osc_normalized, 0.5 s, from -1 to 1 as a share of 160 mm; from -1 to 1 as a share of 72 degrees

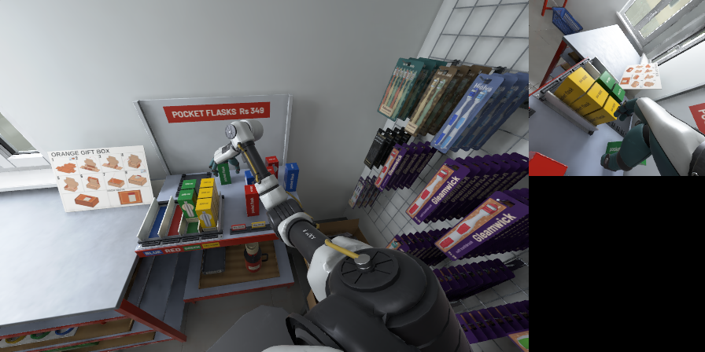R 596 -306 209, 18 -11 -98, 55 83 1, 70, tips 15 4 125, 24 89 125, 7 90 126, -10 40 66, -22 40 59. Base. Head -40 40. Camera 60 -59 674, 58 -49 -65, -64 -77 0

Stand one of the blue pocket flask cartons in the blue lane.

[-0.261, -0.826, -0.054, -0.023, -0.042, 0.001, -0.47, 0.000, 0.000, 0.000, 0.000, 0.000, 0.000, 0.000, 0.000, 0.000, 0.000, 0.000, 0.000, 0.000, 0.000, 0.000, 0.000, 0.000, 0.000, 0.000, 0.000]
